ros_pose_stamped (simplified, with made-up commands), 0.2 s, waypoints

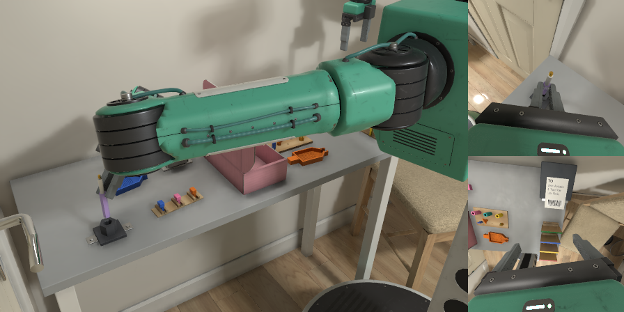R 435 -320 265, 0 0 -100, 0 -100 0, 110. L 523 528 113, -18 72 -67, 97 25 1, 13. Base. Camera -179 882 667, 58 -62 -53, -73 -68 0
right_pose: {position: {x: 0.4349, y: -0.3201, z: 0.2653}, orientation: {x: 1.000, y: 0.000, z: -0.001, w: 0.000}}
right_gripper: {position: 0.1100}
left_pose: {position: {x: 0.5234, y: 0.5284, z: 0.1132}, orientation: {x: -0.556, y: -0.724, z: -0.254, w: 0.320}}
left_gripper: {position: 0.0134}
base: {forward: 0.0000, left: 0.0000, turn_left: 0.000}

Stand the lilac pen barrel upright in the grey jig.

right_pose: {position: {x: 0.4352, y: -0.3199, z: 0.2652}, orientation: {x: 1.000, y: 0.000, z: -0.001, w: 0.000}}
left_pose: {position: {x: 0.5238, y: 0.5283, z: 0.1090}, orientation: {x: -0.556, y: -0.723, z: -0.254, w: 0.320}}
left_gripper: {position: 0.0000}
base: {forward: 0.0001, left: -0.0001, turn_left: 0.000}
